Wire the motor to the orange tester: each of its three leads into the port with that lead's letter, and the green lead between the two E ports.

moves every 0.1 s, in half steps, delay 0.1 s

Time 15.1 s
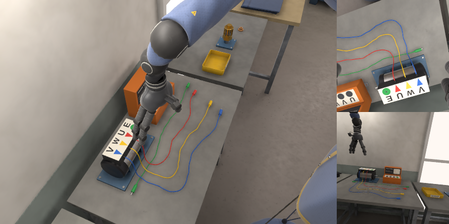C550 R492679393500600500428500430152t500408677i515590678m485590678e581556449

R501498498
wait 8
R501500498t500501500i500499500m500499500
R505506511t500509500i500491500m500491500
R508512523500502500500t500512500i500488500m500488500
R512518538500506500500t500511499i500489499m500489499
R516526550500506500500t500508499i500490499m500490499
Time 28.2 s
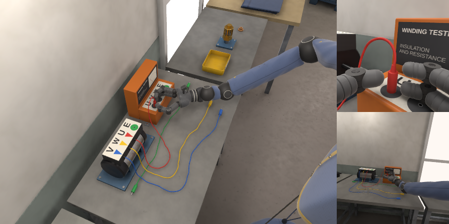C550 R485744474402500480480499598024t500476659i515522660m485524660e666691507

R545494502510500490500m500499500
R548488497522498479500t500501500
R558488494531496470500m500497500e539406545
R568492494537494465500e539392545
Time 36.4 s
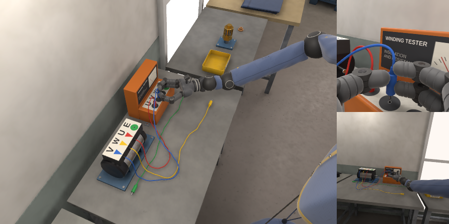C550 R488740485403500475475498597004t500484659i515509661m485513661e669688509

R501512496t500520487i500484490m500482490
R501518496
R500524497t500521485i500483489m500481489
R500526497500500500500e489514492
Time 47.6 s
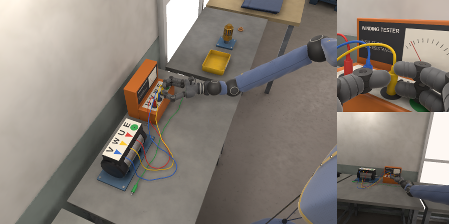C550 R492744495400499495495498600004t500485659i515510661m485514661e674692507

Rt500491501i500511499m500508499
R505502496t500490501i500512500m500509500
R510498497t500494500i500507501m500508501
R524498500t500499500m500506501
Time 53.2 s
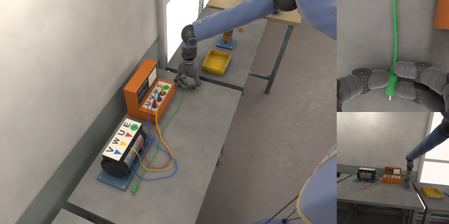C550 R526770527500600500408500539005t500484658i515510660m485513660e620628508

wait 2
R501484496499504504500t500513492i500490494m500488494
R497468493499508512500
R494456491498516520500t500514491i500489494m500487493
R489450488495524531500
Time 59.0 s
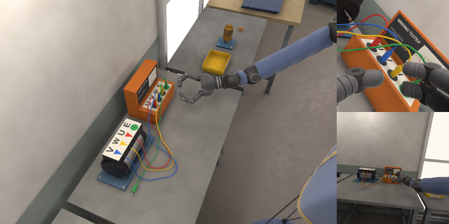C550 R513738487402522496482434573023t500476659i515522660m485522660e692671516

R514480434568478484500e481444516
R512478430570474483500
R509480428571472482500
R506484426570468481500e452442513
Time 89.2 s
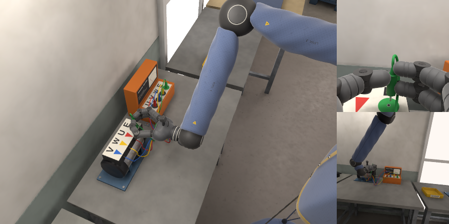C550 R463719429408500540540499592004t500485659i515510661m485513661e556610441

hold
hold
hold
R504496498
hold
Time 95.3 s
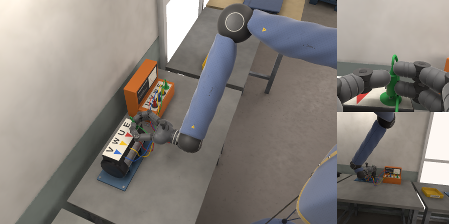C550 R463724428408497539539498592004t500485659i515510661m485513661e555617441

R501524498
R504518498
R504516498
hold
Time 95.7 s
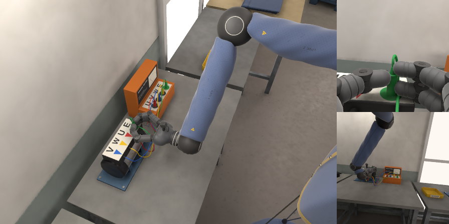C550 R463725428408496539539498592004t500486660i515510661m485513661e555618440

hold
R502508497t500522484i500483488m500479488
R502502497t500511492i500494494m500490494
R502500497t500497497i500507498m500504498
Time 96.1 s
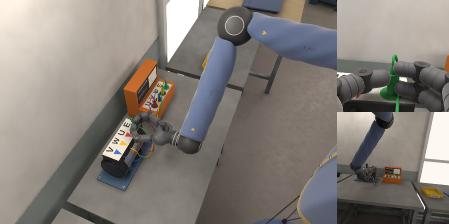C550 R463725428408497539539498592004t500485660i515510661m485513661e555617439

Rt500491499i500512499m500509499
R505500496t500490500i500513501m500509500
R511498495t500493501i500507501m500508500
R524498490t500498500m500506500
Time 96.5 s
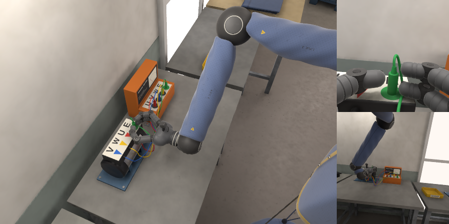C550 R463725428408497539539498592022t500477658i515521660m485521660e555618440

R538496485
R552482475t500501500
R566466468t500496500i500504500m500504500
R579442468t500490501i500511500m500508500e564528604
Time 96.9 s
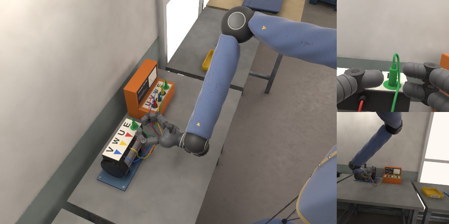C550 R472723424408498540540497592025t500476658i515522660m485525660e561625453

R589428467i500510500e571518597
R580436470t500494500e561524577
R560456474502498504500m500501500
R531476480
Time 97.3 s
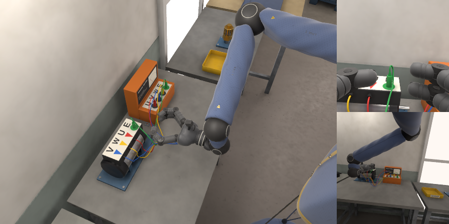C550 R490709417408498540540498592044t500466658i515532660m485533660e580636478

hold
hold
hold
hold
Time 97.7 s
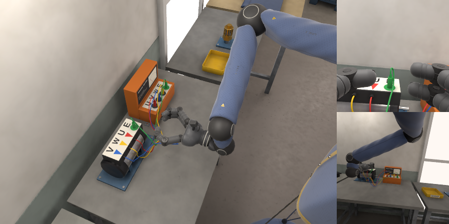C550 R491709416408497540540497592044t500466658i515533660m485532660e581636479

hold
hold
hold
hold
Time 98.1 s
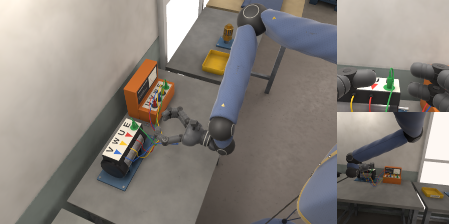C550 R491709416408497540540497592044t500466658i515533660m485532660e581636479

hold
hold
hold
hold
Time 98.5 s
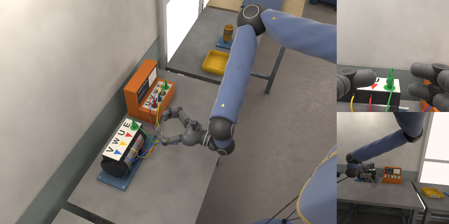C550 R491709416408497540540497592044t500466658i515533660m485532660e581636479

hold
hold
hold
hold
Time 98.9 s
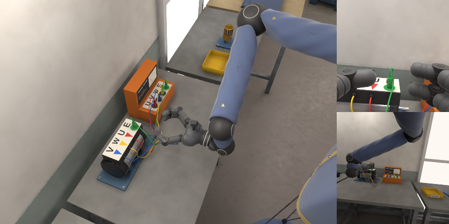C550 R491709416408497540540497592044t500466658i515533660m485532660e581636479

done
